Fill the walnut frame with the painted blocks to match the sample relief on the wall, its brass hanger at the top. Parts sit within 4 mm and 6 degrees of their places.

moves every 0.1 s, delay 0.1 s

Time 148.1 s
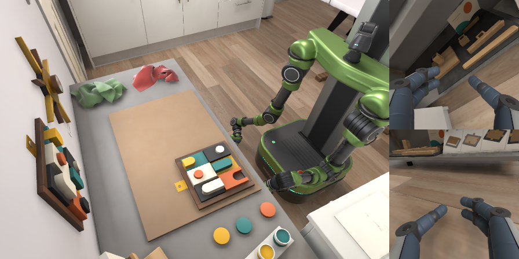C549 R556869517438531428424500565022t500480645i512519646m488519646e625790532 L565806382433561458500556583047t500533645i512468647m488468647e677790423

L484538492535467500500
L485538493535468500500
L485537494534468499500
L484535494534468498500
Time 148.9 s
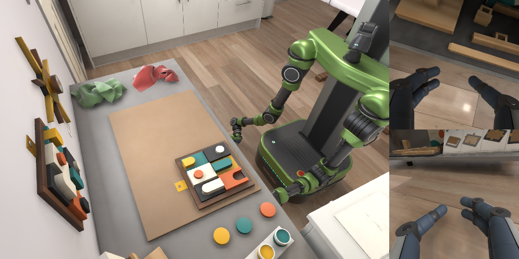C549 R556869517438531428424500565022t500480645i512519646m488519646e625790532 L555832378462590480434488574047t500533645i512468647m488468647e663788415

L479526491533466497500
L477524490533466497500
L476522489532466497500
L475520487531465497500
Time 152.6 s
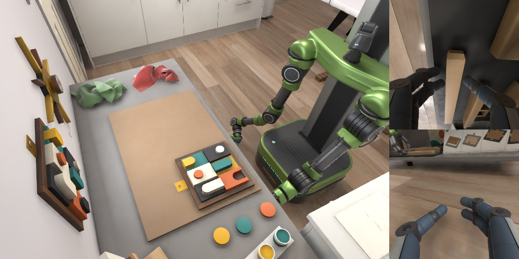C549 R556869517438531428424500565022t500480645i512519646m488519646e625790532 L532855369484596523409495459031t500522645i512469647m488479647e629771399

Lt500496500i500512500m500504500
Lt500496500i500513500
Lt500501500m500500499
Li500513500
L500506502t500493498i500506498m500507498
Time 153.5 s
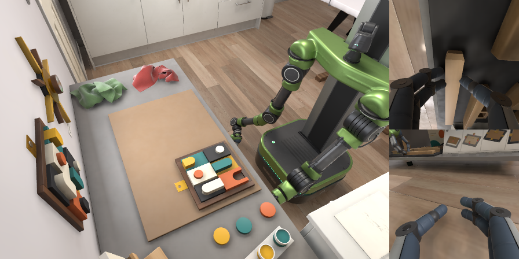C549 R556869517438531428424500565022t500480645i512519646m488519646e625790532 L531855369485596524409495459021t500517644i512478644m488480647e628770398

L502500502m500518494
L502498502
hold
L501498501
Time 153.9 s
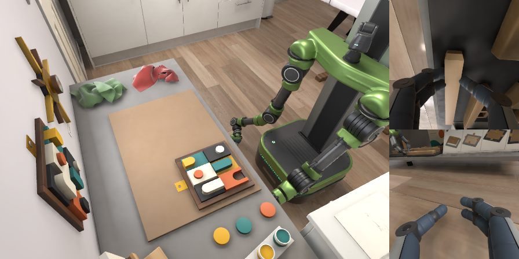C549 R556869517438531428424500565022t500480645i512519646m488519646e625790532 L532855369484596524409495459021t500517644i512478645m488480647e629771399

Lt500489496i500505499m500517494
Lt500492498i500503500m500515496
Lm500515495
Li500503499
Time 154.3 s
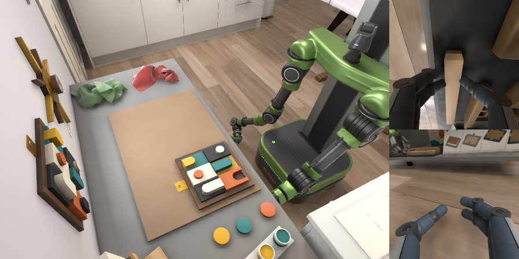C549 R556868517438531428424500565022t500480645i512519646m488519646e625790532 L532855369484596524409495459021t500518645i512478645m488480647e629771399

Lt500490497m500514495
hold
L501499501
L503499502
L506499503
L510499504
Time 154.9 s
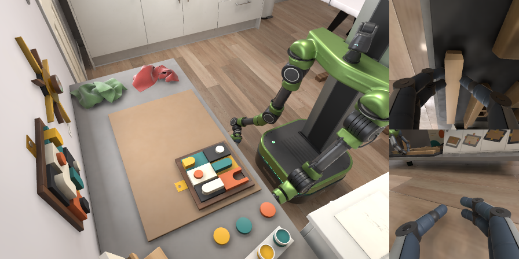C549 R556869517438531428424500565022t500480645i512519646m488519646e625790532 L532855370484596524409495459021t500518645i512478645m488480647e630772399

L512499505
L513499505i500504499
L511500505t500488496i500506499m500516495
Lt500487495i500507498m500517494
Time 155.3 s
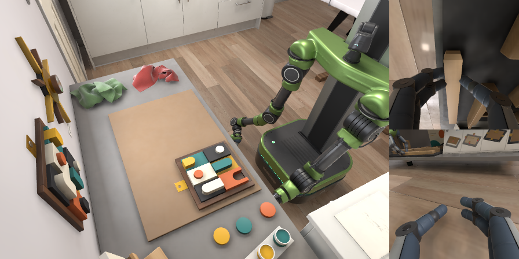C549 R556869517438531428424500565022t500480645i512519646m488519646e625790532 L536855371484596524409495459021t500518645i512478645m488480647e635776402

Lt500489496i500506498m500516494
Lt500487495i500507498m500517493
Lt500491497i500503499m500514495
hold
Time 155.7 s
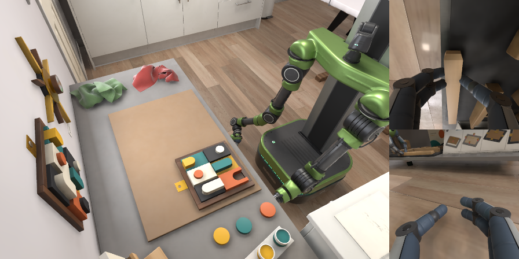C549 R556869517438531428424500565022t500480645i512519646m488519646e625790532 L537855372484596524409495459021t500518645i512478645m488481647e636776402

Lt500493498m500510497
L500498500t500498499i500501500m500504499
Lt500501500i500499500m500499500
Lt500502500i500498500m500498500
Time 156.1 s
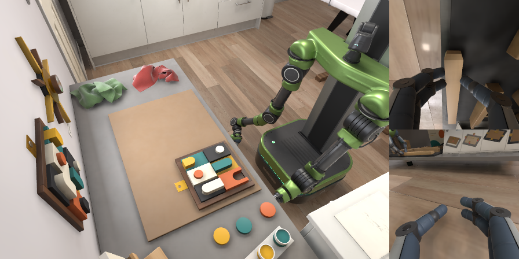C549 R556869517438531428424500565022t500480645i512519646m488519646e625790532 L537855372484596524409495459023t500519645i512478645m488480647e636776402

Lt500503500i500496500m500497500
L500500500501500501500t500504500i500496500m500496500
L500502500503500502500t500506500i500496501m500495500
L501503500505500504500i500499501
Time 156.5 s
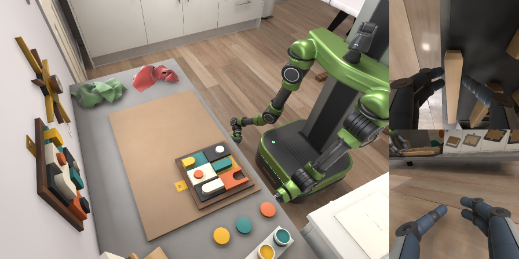C549 R556869517438531428424500565022t500480645i512519646m488519646e625790532 L537855372483596524409494459030t500522645i512474645m488477647e636776402

L501503501506500505500i500501501m500498499
L501503501506500505500t500502500
L501502500505499504500
hold
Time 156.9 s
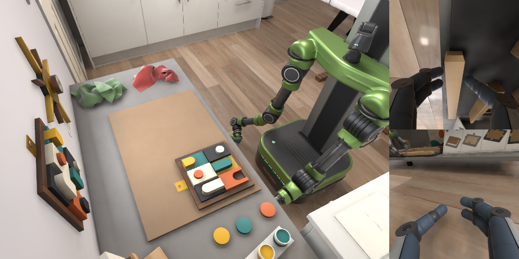C549 R556869517438531428424500565022t500480645i512519646m488519646e625790532 L537856372478593531410493458035t500527645i512474646m488474646e637776401

hold
hold
hold
L500500501t500496500i500504500m500504500
L500501501t500489500i500512500m500511500
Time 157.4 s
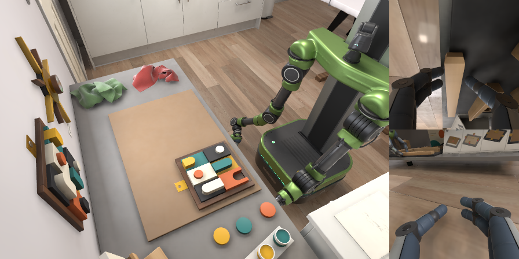C549 R556869517438531428424500565022t500480645i512519646m488519646e625790532 L537856372477592532410492457035t500527645i512475646m488474646e637776400

L500501501501501500500t500489500i500511500m500511500
Lt500497499i500502499m500502499
Lt500490496i500507497m500505498
L501501501500500500500t500481491i500515494m500512495
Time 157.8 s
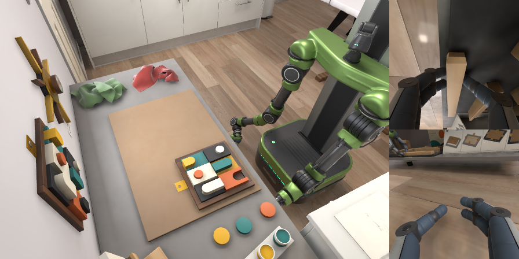C549 R556869517438531428424500565022t500480645i512519646m488519646e625790532 L537856372477592533410492458023t500521645i512480646m488481646e637776400

Lt500476489i500519493m500516494
Lt500478490
L501499500i500520492m500517493
L501497500
